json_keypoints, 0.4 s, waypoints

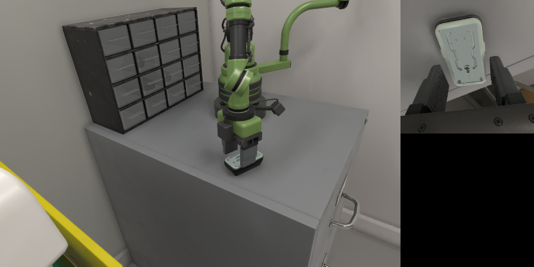R 278 -150 48, 0 0 -100, 98 19 0, 55. Camera 730 -386 404, -82 26 -50, 35 93 -8
{"arm": {"points": [278.3, -150.1, 168.3, 241.5, -157.6, 48.3, 315.2, -143.3, 48.3]}}

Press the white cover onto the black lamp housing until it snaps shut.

{"arm": {"points": [275.9, -135.1, 165.4, 261.7, -138.1, 45.4, 290.3, -132.6, 45.4]}}
